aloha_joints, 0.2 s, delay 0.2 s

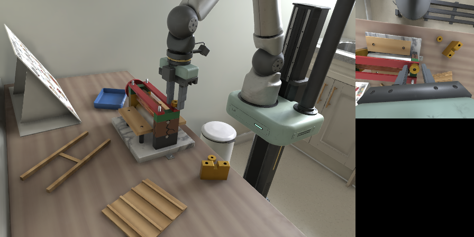R joints 6 17 17 110 -6 53 4, 490 73 170, 0 0 -100, -20 98 0, 36. Torso joints 498. Base. Camera 851 637 506, -48 -72 -50, -86 51 8
[0.099, 0.305, 0.305, 1.928, -0.113, 0.922, 0.064, 0.33, 0.498, 0.000, 0.000, 0.000]

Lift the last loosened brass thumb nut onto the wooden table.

[-0.031, 0.297, 0.151, 1.928, -0.057, 0.920, 0.841, 0.33, 0.498, 0.000, 0.000, 0.000]
